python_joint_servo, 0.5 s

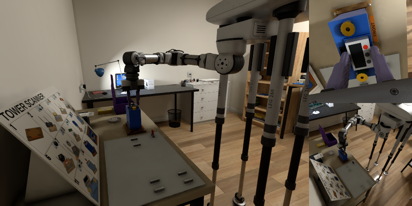R joints 76 96 -89 109 -84 89 -55, 682 -174 962, 1 0 -100, -100 4 -1, 33. Torso joints 667. Base. Camera 862 607 1160, -34 -91 -24, -93 36 -3
arm.servo_j([1.330, 1.671, -1.550, 1.899, -1.472, 1.550, -0.959])
arm.gripper.move(0.033)
torso.move(0.667)
base.move(0.000, 0.000, 0.000)

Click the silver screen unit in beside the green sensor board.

arm.servo_j([1.332, 1.681, -1.539, 1.899, -1.454, 1.560, -0.960])
arm.gripper.move(0.000)
